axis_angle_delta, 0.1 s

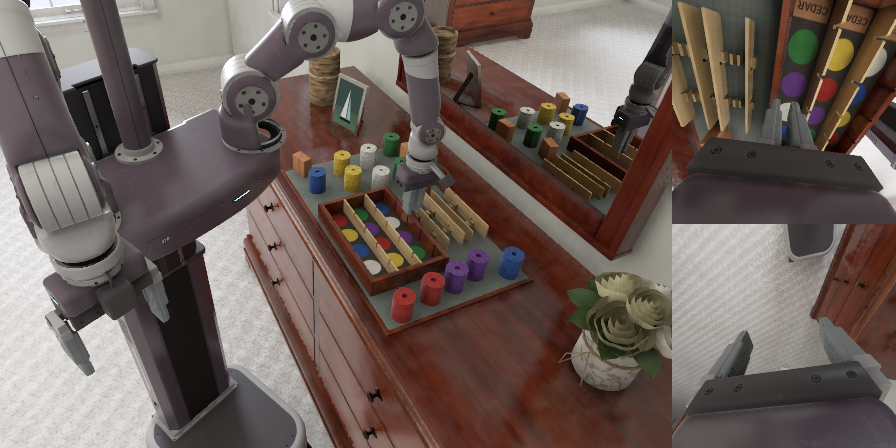R 319 -261 361, 0 0 -100, 0 100 0, 94. L 285 480 101, -3 -3 -100, -42 -91 4, 13. Base. Camera 761 -384 877, -48 58 -65, 76 65 2

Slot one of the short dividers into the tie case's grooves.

right position: 0.0 0.0 0.0
left position: 2.1 4.1 -0.7; rotation: 0.63 -0.78 0.00 1.7
base: 0.0 0.0 0.0
